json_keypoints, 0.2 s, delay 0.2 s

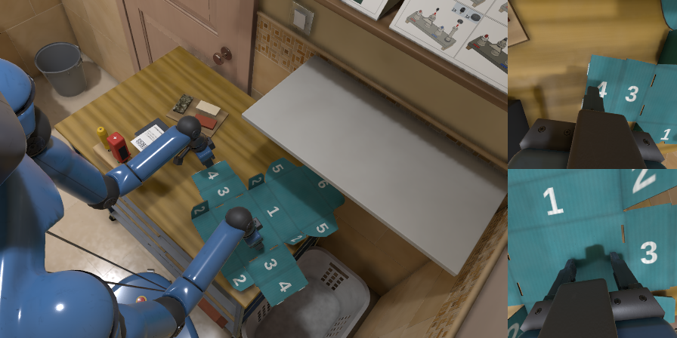R 520 -13 18, 28 2 -96, 7 -100 0, 66. L 511 299 48, 23 -8 -97, 4 -100 9, 0. Base. Camera 212 -401 1241, 31 43 -85, 87 -49 7
{"right": {"points": [486.4, -14.9, 133.2, 517.6, 30.3, 18.1, 523.3, -55.6, 18.1]}, "left": {"points": [483.4, 308.1, 164.7, 511.2, 288.9, 49.1, 510.3, 308.8, 47.4]}, "base": [0.0, 0.0, 0.000]}

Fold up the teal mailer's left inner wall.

{"right": {"points": [486.8, -15.3, 121.3, 517.0, 29.9, 6.0, 522.7, -56.0, 6.0]}, "left": {"points": [486.8, 334.7, 133.5, 512.6, 324.9, 16.2, 511.7, 345.4, 16.1]}, "base": [-0.2, 0.2, 0.000]}
